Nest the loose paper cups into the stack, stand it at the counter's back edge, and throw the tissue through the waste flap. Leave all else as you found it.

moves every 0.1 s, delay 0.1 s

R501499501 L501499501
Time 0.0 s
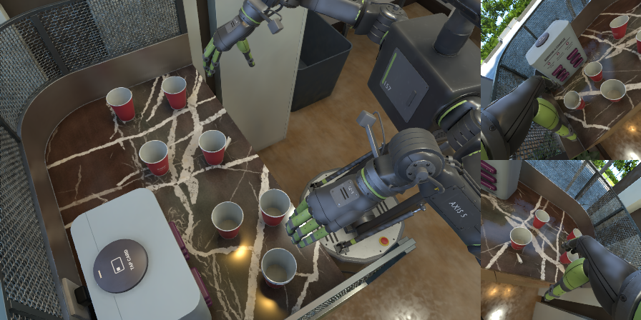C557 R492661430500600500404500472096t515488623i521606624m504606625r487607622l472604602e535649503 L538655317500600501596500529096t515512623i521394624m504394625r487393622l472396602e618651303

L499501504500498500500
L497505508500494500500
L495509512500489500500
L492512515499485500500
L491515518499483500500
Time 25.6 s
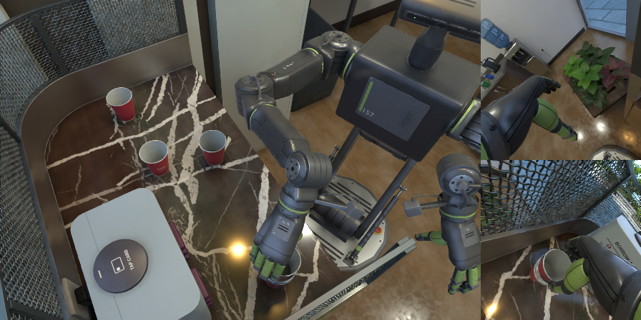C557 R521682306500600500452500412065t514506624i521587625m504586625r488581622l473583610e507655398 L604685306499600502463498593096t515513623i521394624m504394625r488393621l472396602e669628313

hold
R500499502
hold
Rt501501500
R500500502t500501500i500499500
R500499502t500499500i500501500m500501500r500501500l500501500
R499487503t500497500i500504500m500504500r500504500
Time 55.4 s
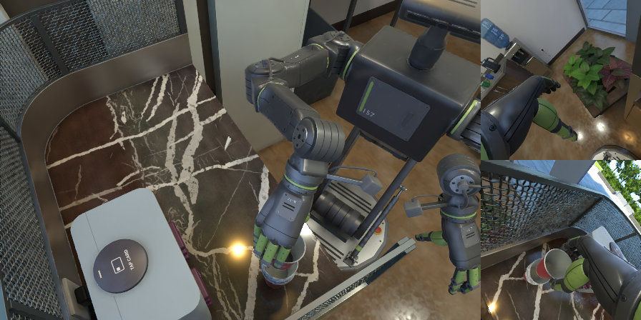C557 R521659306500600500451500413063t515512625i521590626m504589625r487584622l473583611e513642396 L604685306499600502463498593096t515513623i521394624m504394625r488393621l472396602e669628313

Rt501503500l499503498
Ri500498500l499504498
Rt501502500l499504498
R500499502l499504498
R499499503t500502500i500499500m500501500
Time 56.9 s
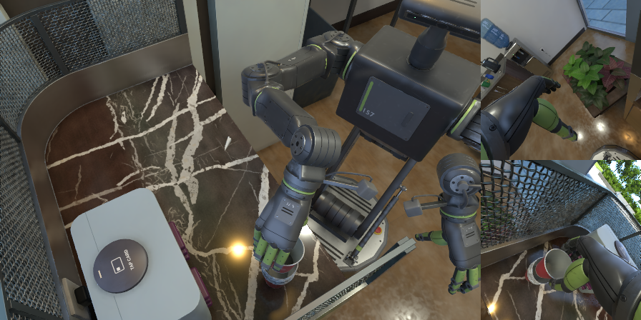C557 R521666307500600500452500412062t515511625i521589626m504588625r487584622l473582611e510646397 L604685306499600502463498593096t515513623i521394624m504394625r488393621l472396602e669628313

R500531502t500503500i500498500m500499500
R500521502t500502500l499503498
R500509502t500501500i500498500m500500499l499503498
Ri500499500l499503498
Rl499504498
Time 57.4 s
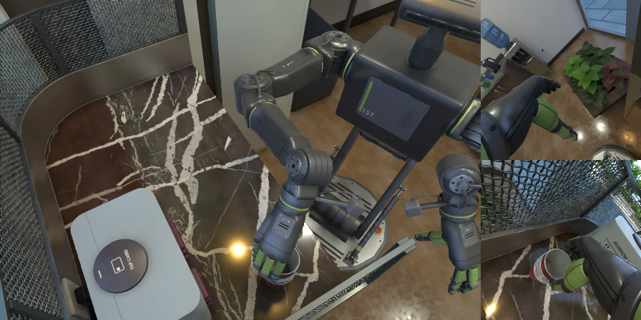C557 R521680307500600500452500412063t515511624i521589625m504588625r487584622l473582611e507653399 L604685306499600502463498593096t515513623i521394624m504394625r488393621l472396602e669628313

Rt501501500l499504498
R500499502t500501500i500499500l499504499
R500501501t500501500i500499500l500500501
R500502501t500498500i500502500m500502500r500502500l500501500
R500502502t500496500i500504500m500504500r500505500l500503499
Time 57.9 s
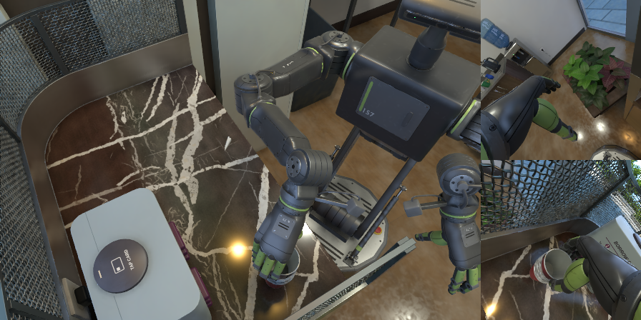C557 R521681307500600500452500412065t515510624i521590625m504589625r487585622l473583611e507654399 L604685306499600502463498593096t515513623i521394624m504394625r488393621l472396602e669628313

R500501502499502499500t500488500i500509500m500509500r500512500l500509497
R500500503495507498500t500479499i500512500m500516501r500517500l499516494
R500498504491511497500l499515494
R499498505489513497500i500506499r501508500
R499498504489513496500r501506500l499508496
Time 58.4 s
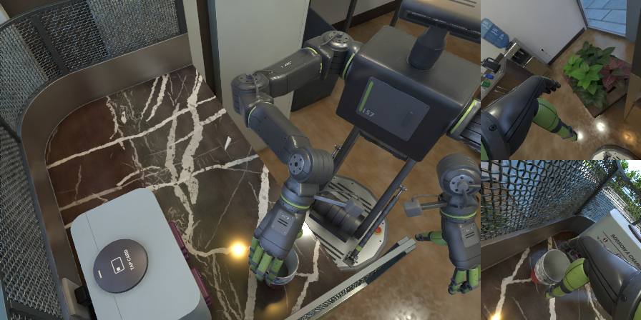C557 R521681307503599488440492420096t515488623i521604625m504606626r487603622l472598605e504656401 L604685306499600502463498593096t515513623i521394624m504394625r488393621l472396602e669628313

R500499504489514496500l500505498e495510505
R500499504489514496500r500502500e495511505 L500499501
R500499504488514496500l500501499e497510502
R500499504488514496500
R501501504489514496500
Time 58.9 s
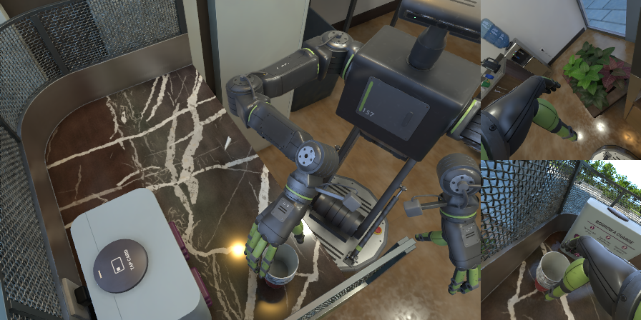C557 R521681308505595468422483439096t515488623i521606624m504606626r488607622l472603603e502660404 L604685306499600502463498593096t515513623i521394624m504394625r488393621l472396602e669628313

R501500504489514496500
R501501504489514496500
R500503504489514496500
R501504504488514496500
R501505503488514496500e502503497
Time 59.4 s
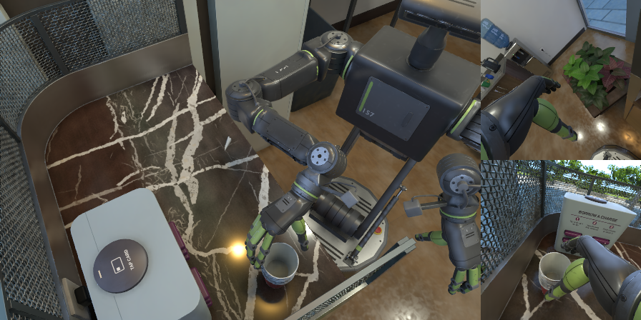C557 R522682309500584446407480469096t515488623i521606624m504606626r488607622l472604602e502666403 L604685306499600502463498593096t515513623i521394624m504394625r488393621l472396602e669628313

R501505503489514496500e503492496
R501505503489514496500e504488495
R501506503488514496500e505488495
R501507503488514496500e506487494
R501506503489514496500e508490491
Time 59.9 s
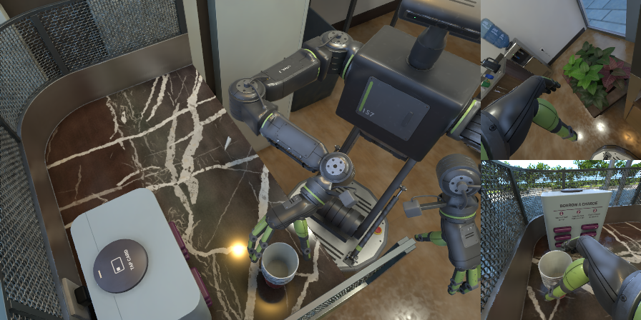C557 R522686309490572432402483496096t515488623i521606624m504606626r488607622l472604602e503661402 L604686306499600502463498593096t515513623i521394624m504394625r488393621l472396602e669628313

R502505503489514496500e510489489
R501511502489514496500e511491489
R500513501488514496500e513495487
R501517501489514496500e514500486
R501522500490512497500e514504486
